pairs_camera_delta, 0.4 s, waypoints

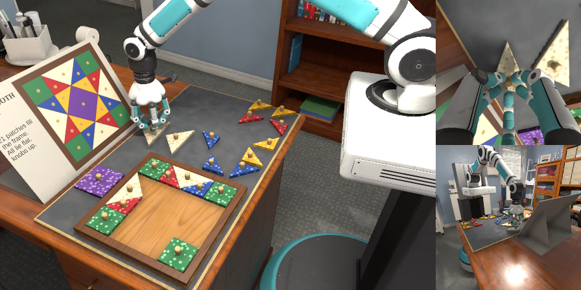R -205 -70 1114, 0 77 63, -20 62 -76, 26, tips 0 -21 147, 20 -6 146, 12 17 146, -12 17 146, -20 -7 146. Base. Camera 704, 1 -78 -63

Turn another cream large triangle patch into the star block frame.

position x=+0 y=+10 z=+9 rotation rx=+0.0 ry=+0.0 rz=+0.1 grip=-15 thumb thumb_x=+0 thumb_y=+8 thumb_z=+0 index index_x=-6 index_y=+3 index_z=+0 middle middle_x=-5 middle_y=-6 middle_z=+0 ring ring_x=+4 ring_y=-7 ring_z=+0 little little_x=+7 little_y=+3 little_z=+0 | base forward=+0 left=+0 turn_left=+0.0
